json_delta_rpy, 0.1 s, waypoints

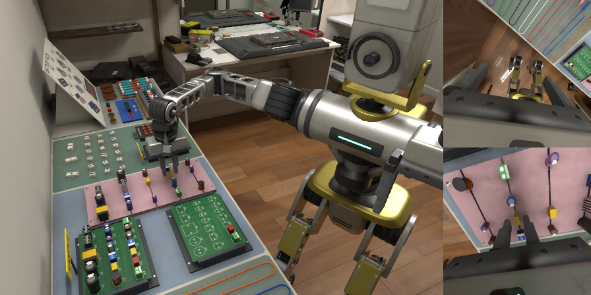R 280 -454 30, 0 0 -100, 91 -42 0, 25. L 361 180 327, 0 0 -100, 0 -100 0, 110. Base. Camera 742 162 639, -62 -54 -57, -66 75 0

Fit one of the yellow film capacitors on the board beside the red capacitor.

{"right": {"position": {"x": 0.1, "y": 0.1, "z": -12.2}, "rotation": {"roll": 0.1, "pitch": 0.0, "yaw": 0.7}}, "left": {"position": {"x": -0.2, "y": 0.9, "z": -0.6}}, "base": {"forward": 0.8, "left": 0.0, "turn_left": 0.0}}
